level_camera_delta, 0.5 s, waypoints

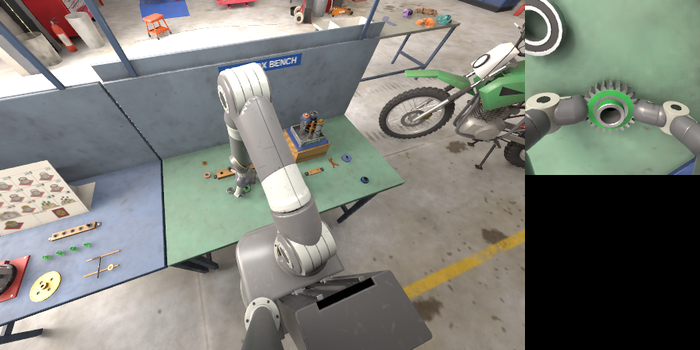R -91 889 471, 1 100 1, 54 -2 84, 39, tips 0 -34 157, 30 117 163, 0 28 159, -30 117 163. Base. Head -19 58. Camera 892, 0 84 54, 100 0 0

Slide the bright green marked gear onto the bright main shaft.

R525446500498500501486t500514495i500484510m500479491r500484510 B500500499 E500500
